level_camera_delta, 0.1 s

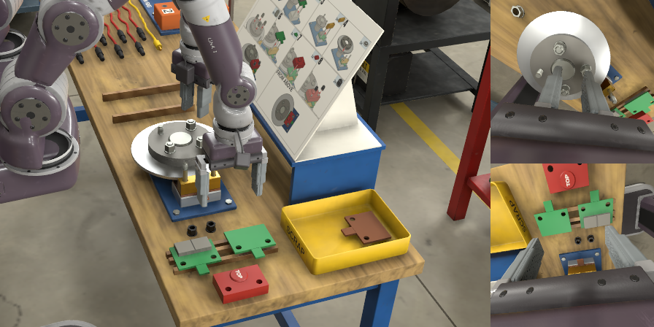R 23 909 1153, 0 100 0, -93 0 -36, 94. L -53 912 1437, -1 100 1, 79 2 -61, 31. Base. Camera 1070, 3 59 81, 100 -6 0

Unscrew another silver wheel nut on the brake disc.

R500500500 L512515477499544500500 B500500500
